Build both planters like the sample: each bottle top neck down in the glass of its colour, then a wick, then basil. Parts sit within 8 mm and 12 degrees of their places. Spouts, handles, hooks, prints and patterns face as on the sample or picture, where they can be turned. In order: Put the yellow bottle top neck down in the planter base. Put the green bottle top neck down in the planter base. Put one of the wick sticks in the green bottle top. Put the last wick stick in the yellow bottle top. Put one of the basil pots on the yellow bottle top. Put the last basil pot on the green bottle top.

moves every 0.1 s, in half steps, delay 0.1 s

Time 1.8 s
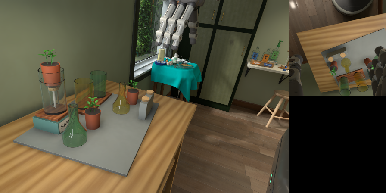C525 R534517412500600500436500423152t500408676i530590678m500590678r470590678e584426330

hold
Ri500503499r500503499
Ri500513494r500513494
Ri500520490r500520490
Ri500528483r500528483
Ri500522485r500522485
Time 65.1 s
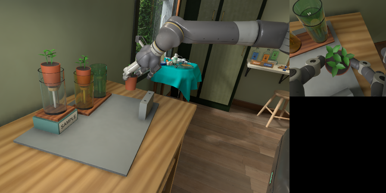C525 R491561451451577541564500577051t500461676i530599674m500536678r470599674e621502399

R445422519
R440424516502498501500
R434430515502490501500
R430436513500476500500
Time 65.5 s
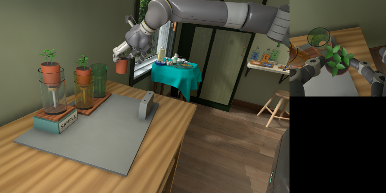C525 R477544455449577539561500579051t500461676i530598674m500536678r470598675e607495400

R423452510500466500500e431510507
R416472506502464501500e424526508
R423494501502468501500
R440506498502478501500
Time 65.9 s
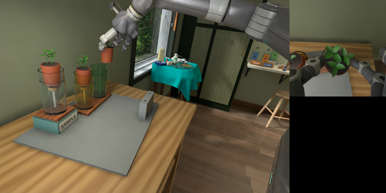C525 R460537456441577525539500592051t500461676i530598674m500536678r470598675e591498401

R463508497502488501500
R485506499
hold
hold
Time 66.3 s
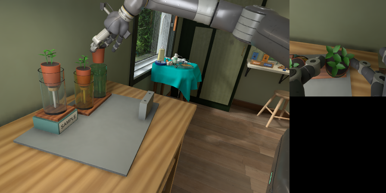C525 R455539456440577522534500594051t500461676i530598674m500536678r470598675e586500401

hold
R500520500
R500542500
R502554501
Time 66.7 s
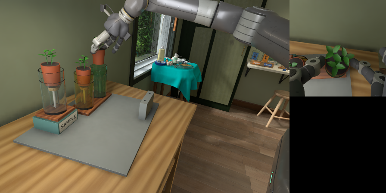C525 R455543456440577522534500594051t500461676i530598674m500536678r470598675e586502402

R502552501e508534506
R502538501499500502500
R502526501
R501516498
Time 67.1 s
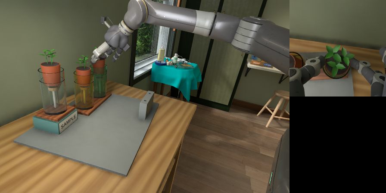C525 R455553456439576522534500594051t500461676i530598674m500536678r470598675e588508403

R501512498
R500508500
hold
hold
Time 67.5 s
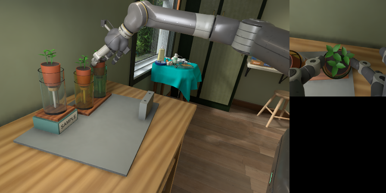C525 R455554456439576522534500594051t500461676i530598674m500536678r470598675e588508403

hold
Rt500504499i500499501m500494499
R500498500t500502500i500499500m500498500
R500496500t500499500i500500499m500501500
R500494500t500498500i500501500m500502500
R500484500t500496500i500501500m500503500
R503472499t500495500m500504500
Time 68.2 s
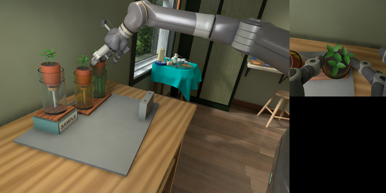C525 R455553456439576522534500594055t500460676i530599674m500538678r470598675e588507403

R514462494t500488500i500512493m500512500r500513493
R532456490t500489500i500519489m500512500r500519488
R557454482i500520488m500509500r500519488e557474498
R577454472i500514490r500514490e581480497
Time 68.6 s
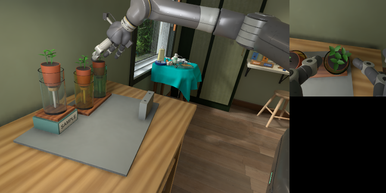C525 R460545454439576522534500594075t500450676i530613667m500549678r470611667e595502402

R587460471i500508493r500509493
R584464472r500506495
R569474475i500505496
R552482482
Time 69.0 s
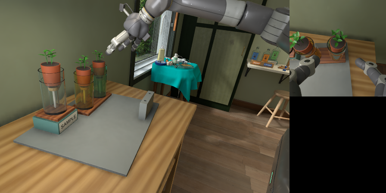C525 R478536448439576523534500594080t500447676i530621661m500551678r470623658e614497399

R527490491r500501499e526496493
R508498497e504504500
Re496506503
R498500499
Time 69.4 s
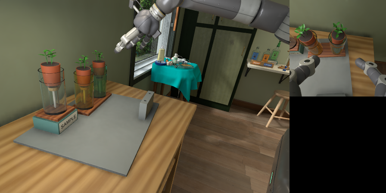C525 R483534446439576522534500594080t500447676i530625657m500551678r470624657e617497398

hold
hold
hold
hold
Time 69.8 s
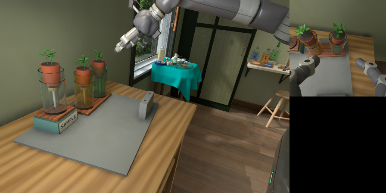C525 R483534446439576522534500594080t500447676i530625657m500551678r470624657e617497398

hold
hold
hold
hold
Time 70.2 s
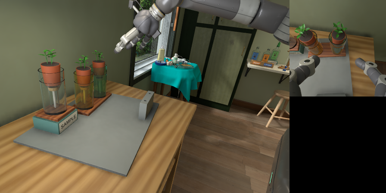C525 R483534446439576522534500594080t500447676i530625657m500551678r470624657e617497398

hold
hold
hold
hold
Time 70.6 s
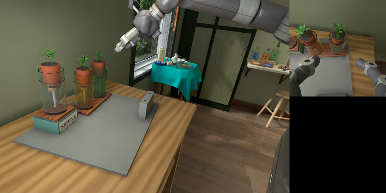C525 R483534446439576522534500594080t500447676i530625657m500551678r470624657e617497398

done
